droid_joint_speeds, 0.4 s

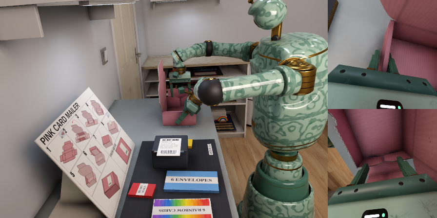R joints 100 43 -89 103 128 -113 6, 495 -198 77, 0 -1 -100, 100 1 0, 80. L joints 99 19 -105 115 74 -100 134, 506 29 28, 63 -2 -77, -2 -100 1, 20. Torso joints 290. Base. Camera 463 1157 546, 9 -92 -37, -100 -7 -7

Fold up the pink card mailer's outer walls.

[0.19, 0.04, -0.03, 0.00, 0.23, -0.06, 0.21, 0.27, 0.00, 0.00, 0.00, 0.00, 0.00, 0.00, 0.00, 0.82, 0.000, 0.000, 0.000, 0.000]
